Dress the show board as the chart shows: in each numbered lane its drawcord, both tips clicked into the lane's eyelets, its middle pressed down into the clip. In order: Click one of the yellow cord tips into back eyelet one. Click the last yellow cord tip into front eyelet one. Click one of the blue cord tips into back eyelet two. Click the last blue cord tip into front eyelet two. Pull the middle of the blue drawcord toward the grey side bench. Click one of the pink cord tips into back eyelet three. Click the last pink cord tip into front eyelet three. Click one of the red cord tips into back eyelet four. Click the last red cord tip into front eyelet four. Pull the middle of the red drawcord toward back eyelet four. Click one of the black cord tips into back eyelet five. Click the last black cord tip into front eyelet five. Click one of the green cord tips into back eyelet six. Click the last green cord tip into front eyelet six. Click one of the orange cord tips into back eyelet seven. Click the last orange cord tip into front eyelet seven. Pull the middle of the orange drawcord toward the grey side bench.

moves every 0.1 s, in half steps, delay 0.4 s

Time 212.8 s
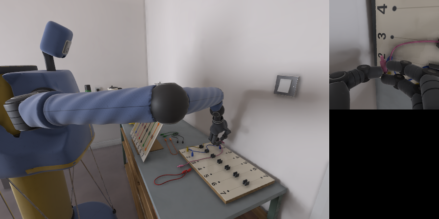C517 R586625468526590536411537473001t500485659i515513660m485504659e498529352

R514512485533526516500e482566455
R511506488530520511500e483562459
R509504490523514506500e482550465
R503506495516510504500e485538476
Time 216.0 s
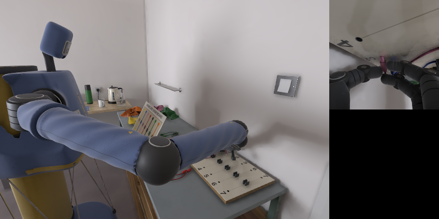C517 R592634460510564576401500514000t500486659i515513660m485504659e491561332

R499496487
R499498487
R499498485t500502499i500497499
R499498485
R500498484m500499500
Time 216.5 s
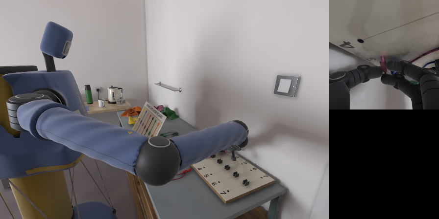C517 R592633459510564576401500514000t500486658i515513660m485504659e490561331

R501500486498500500500
R500504490489500502500
R499508498483500502500
R498510501481500504500t500502499
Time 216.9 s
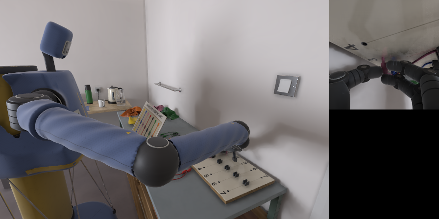C517 R592633457510564576401500514001t500485659i515513660m485504659e490561330

R498514501479500503500
R498516501479500503500
R497520503481500504500
R498522500483502504500
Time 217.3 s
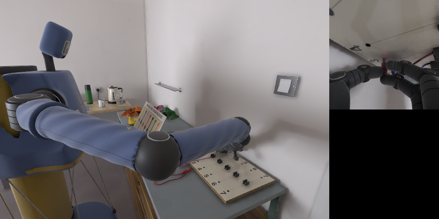C517 R593632455510569572401501514000t500486659i515513660m485503658e491557331

R498526500487502503500
R496528499
R494526501496500501500
hold
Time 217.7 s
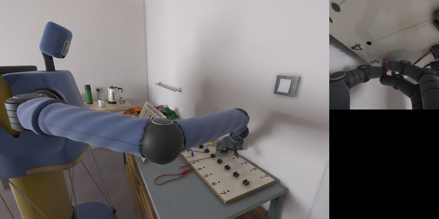C517 R593633455509578562401501513000t500486658i515512660m485502656e494551337

R491518502
hold
hold
hold
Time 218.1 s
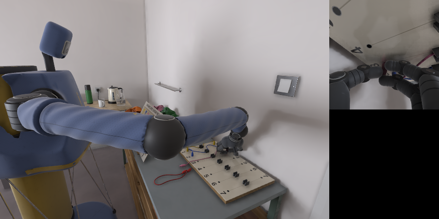C517 R593635455509581559401501514000t500486658i515510659m485500655e495549340

R493512504500498502500
hold
hold
hold
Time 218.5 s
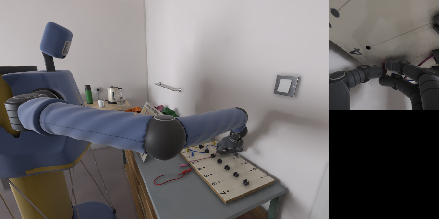C517 R593635455509581558401501514000t500485659i515510659m485500654e495549340

hold
hold
hold
R493506503
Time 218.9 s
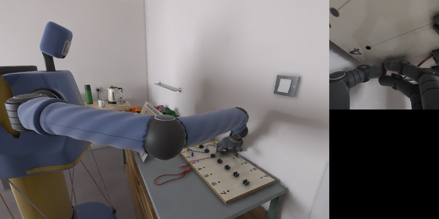C517 R593635455508580559401500513000t500485659i515510659m485500654e495549340

R493502503t500501499i500501500m500506505
R495496505t500497500i500506501m500514506
R495490505t500493500i500510501m500515504
R495476505t500492500i500510501m500519504
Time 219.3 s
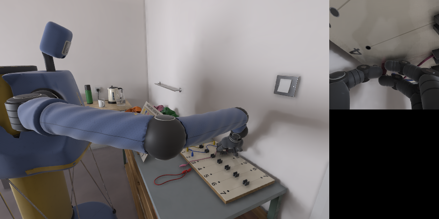C517 R593635455508581559401500513000t500485659i515510659m485500654e495549340

R495456503t500495500m500517503e504476501
R496428501m500508501e502460499
R490410500498502500500
R471396493492508500500m500499500
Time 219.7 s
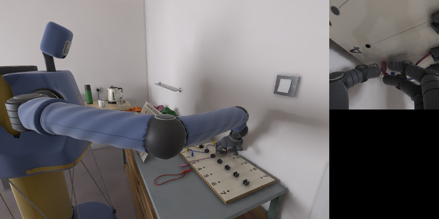C517 R592634455508581558401500513011t500480659i515517660m485511658e495549340

R446398487485514503500
R415416478478522505500
R390446470473528508500
R377474465471530511500e480454473
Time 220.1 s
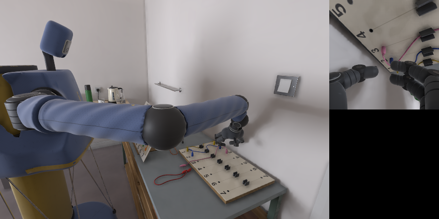C517 R591619454509581558401500515022t500477659i515521660m485522660e495541339

R375494464468532515500e486454489
R375510464467534517500e494464501
R375520464469532519500e498468508
R381522465471530520500e496438518
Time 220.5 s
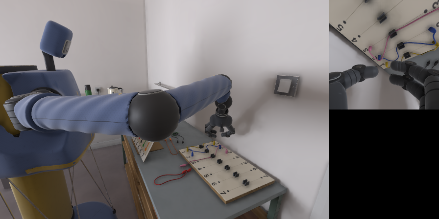C517 R573605448515589542405501532022t500477659i515522660m485522660e489530330

R388528469473530520500e491404529
R404530473477526517500e490406533
R419536479482520516500e494426535
R438548483486516515500e500448535
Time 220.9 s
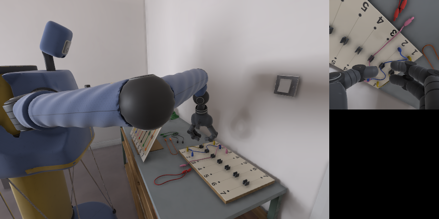C517 R547607440513597519415500553022t500477659i515522660m485522660e486521327

R458558488491512512500e507480530
R475552492494508507500e510506517
R486540497e509516506
R494518501e506514501
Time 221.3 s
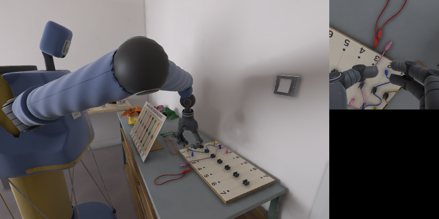C517 R528615433504600504426501567022t500477659i515522660m485522660e484503332

hold
hold
hold
hold
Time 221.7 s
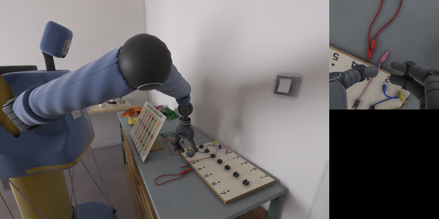C517 R524625431500600500430500571022t500477659i515522660m485522660e485501336

hold
R500504500500506500500
R500510500500516500500
R500518500500526500500
R500522500500532500500
R500526500500536500500
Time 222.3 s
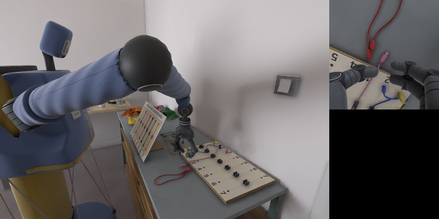C517 R524625431500600500430500571022t500477659i515522660m485522660e486502336

R502528500500538500500
R502528499500540500500e508526500
R500528498500536498500
R500534500500528498500
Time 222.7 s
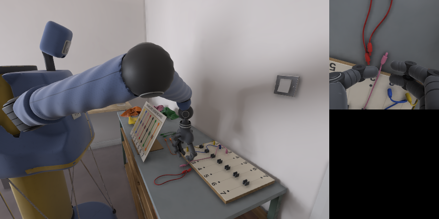C517 R524630431500600500445500584022t500477659i515522660m485522660e487506336

R500538500500518500500
R500532502500508500500
R498522501
R498512501
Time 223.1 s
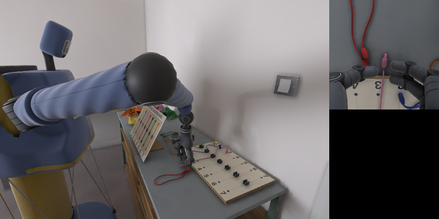C517 R525637431500600500469500595022t500477659i515522660m485522660e488511336

R498512501500500500500
hold
hold
Rt500504501i500496500m500496500
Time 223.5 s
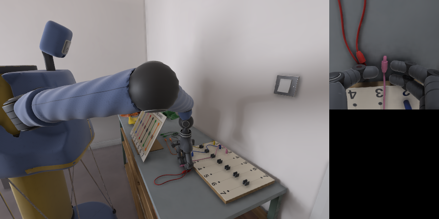C517 R525642431500600500475500597021t500477658i515522660m485522660e490515336

Rt500505501i500495500m500495500
Ri500495500m500495500
Rt500504501i500495500m500495500
Rt500503501i500495500m500495500
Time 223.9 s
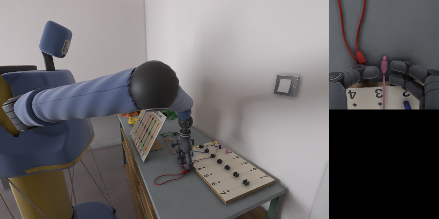C517 R525642431501600498475502597021t500477658i515522660m485521660e490515337

Rt500503501i500495500m500495500
Rt500504501i500495500m500495500
Rt500504501i500495500m500495500
Rt500499500i500500499m500495499
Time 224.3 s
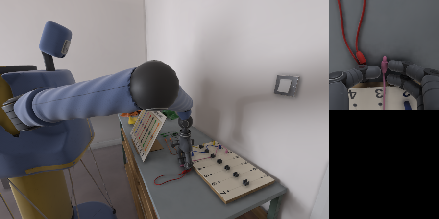C517 R525642431501600498476502597010t500482658i515515660m485515660e490515338

Rm500494500
Ri500500499m500495500
Rt500501501m500500499
R498506500t500503500i500497499m500500499
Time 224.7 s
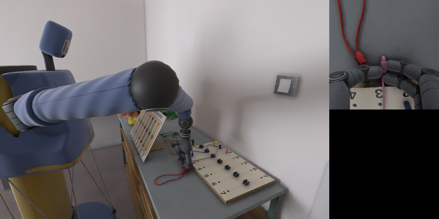C517 R525642431501600498476502597003t500485659i515512661m485509660e490515338

Rt500504500
hold
Rm500498499
Rt500503499
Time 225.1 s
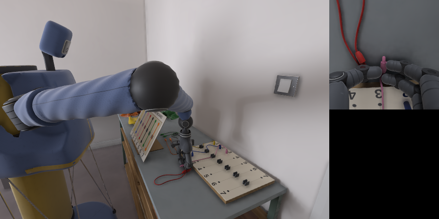C517 R525642431501600498476502597003t500484658i515513660m485506660e490515338

R498498501
R498490501
R498482500
R498472501t500502499m500499499
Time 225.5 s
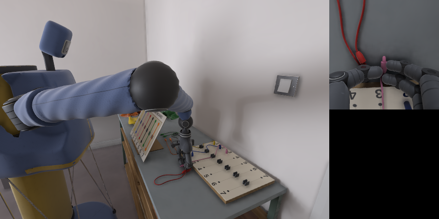C517 R525642431501600498476502597002t500485658i515513660m485507660e490515337

R498464501e493480496
R498458501
R498460501
R498468501
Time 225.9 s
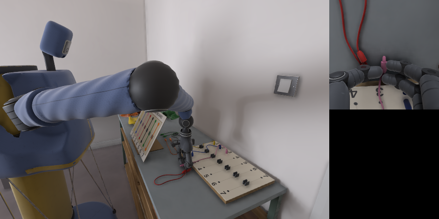C517 R525640430500600500475500597002t500485659i515513660m485506660e490515336

R498482501
R498492501
hold
hold
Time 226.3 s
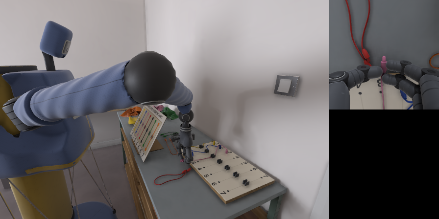C517 R525633431500600500475500597002t500485659i515513660m485507660e488510335

hold
R499494506500492498500
R498490510501480494500
R499484514502468492500
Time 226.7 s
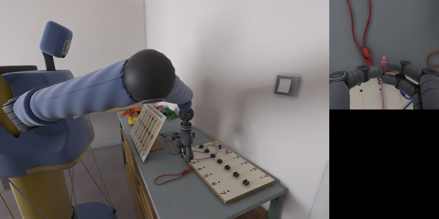C517 R525631431500600500475500597002t500485659i515513660m485507660e487509335

R498478516505458489500e490486489
R501474521507448487500e486486480
R502474525510440484500e482492471
R507482532514438483500e482506463
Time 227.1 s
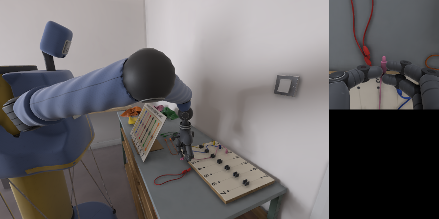C517 R525630432502600501466500594002t500485659i515513660m485507660e487508335

R512488536518438484500e484518457
R515492539522440485500t500503499e483528451
R517496539524440485500t500503498m500498499
R517500539526442488500
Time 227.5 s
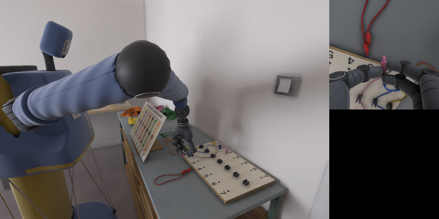C517 R526626436510599509432500574002t500485659i515513660m485506660e485505332

R520500538527442492500
R521502524528444494500e487544460
R523506506530448497500e485544459
R526510484529450501500
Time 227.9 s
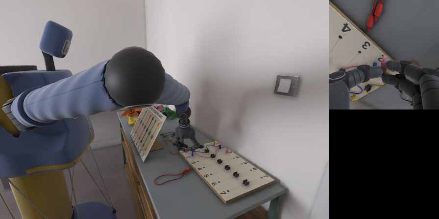C517 R529625445512595529407500538002t500485659i515513660m485506660e482509324

R530514468530452503500
R531514464528456505500
R528512468523462506500
R520506478518470504500
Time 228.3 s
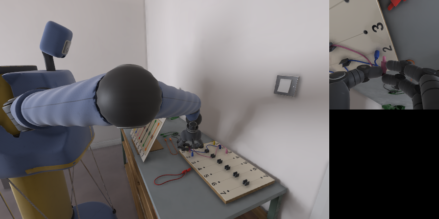C517 R534626449499587549400500499001t500485659i515513660m485506660e480516317

R511504486512480503500
Rm500499500
R500498500502498500500t500502499
hold
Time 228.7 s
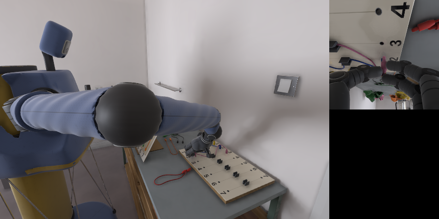C517 R540629442480577560405500468001t500485659i515513660m485506660e479524314

hold
hold
hold
hold
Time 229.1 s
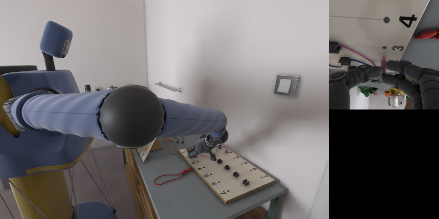C517 R541629441475574562407500462002t500485659i515513660m485506660e480525316

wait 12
R498500500503500503500
R499502498507500504500
R499506496511500505500
R497506495512500503500
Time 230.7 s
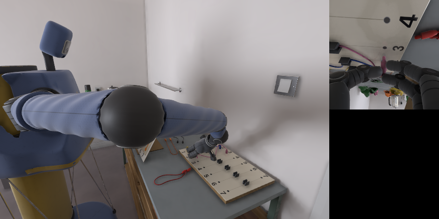C517 R541629441475574562407500462002t500485659i515512660m485506660e481525316

R499506498512500503500
R499504498511500505500
R501506496507500504500
R501508494506500501500
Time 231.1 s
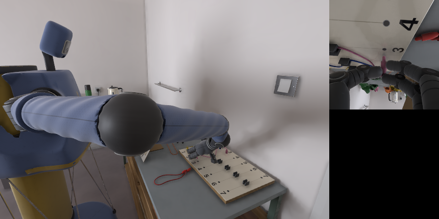C517 R541630440473570566407500462001t500485659i515512660m485506660e480528314

R501508496
R499508496
R500502498
hold
